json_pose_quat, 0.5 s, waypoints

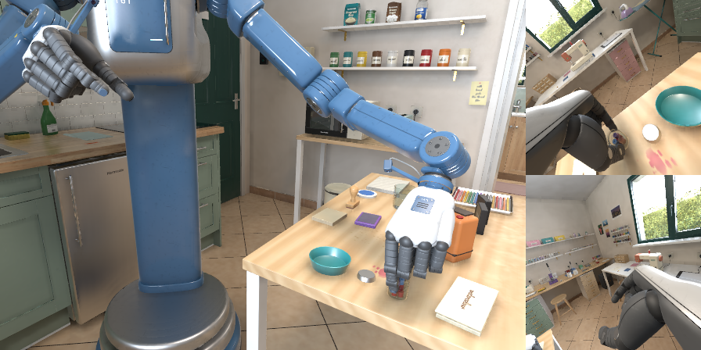R 645 23 1214, 31 73 -61, 95 -27 16, 36, tips 22 26 176, 21 106 178, 9 62 106, -15 58 94, -31 56 85. L 737 569 841, 0 -1 -100, -66 75 0, 14, tips 22 -41 176, 22 -92 178, 9 -62 95, -14 -58 85, -30 -58 77. Camera 1284 185 1239, -95 16 -28, 16 99 1
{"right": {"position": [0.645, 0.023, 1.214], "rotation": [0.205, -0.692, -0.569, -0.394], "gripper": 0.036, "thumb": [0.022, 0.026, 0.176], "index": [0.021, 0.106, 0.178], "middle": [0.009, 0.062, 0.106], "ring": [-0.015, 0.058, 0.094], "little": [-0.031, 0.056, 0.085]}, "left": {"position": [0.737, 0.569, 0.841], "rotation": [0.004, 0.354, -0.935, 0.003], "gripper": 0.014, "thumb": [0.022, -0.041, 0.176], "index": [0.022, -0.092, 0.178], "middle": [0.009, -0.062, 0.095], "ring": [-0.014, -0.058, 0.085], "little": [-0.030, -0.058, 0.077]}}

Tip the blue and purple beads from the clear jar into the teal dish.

{"right": {"thumb": [0.022, 0.026, 0.177], "little": [-0.030, 0.056, 0.084]}, "left": {"position": [0.737, 0.569, 0.842], "rotation": [0.003, 0.587, -0.809, 0.003], "gripper": 0.000, "thumb": [0.022, -0.053, 0.173], "index": [0.024, -0.081, 0.175], "middle": [0.009, -0.064, 0.090], "ring": [-0.015, -0.060, 0.080], "little": [-0.030, -0.059, 0.073]}}
